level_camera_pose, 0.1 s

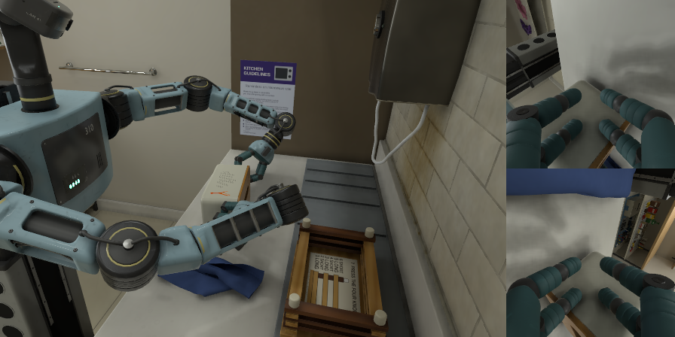R -57 497 674, -61 62 49, -68 -73 9, 18, tips 19 -17 131, 19 17 131, -19 16 130, -19 -18 131. L -27 498 940, -62 66 -42, 75 66 -8, 18, tips 19 17 131, 19 -17 131, -19 -16 131, -19 17 131. Base. Camera 563, 1 45 90, 100 -2 0
R486624418439562549432427509018t500500500i500500500m500500500r500500500 L493625485438566458575566492018t500500500i500500500m500500500r500500500 B500500500

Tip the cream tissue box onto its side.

R485626419438560551435425508018m500503502r500499501 L493627485435563458572568491018m500497501r500498500
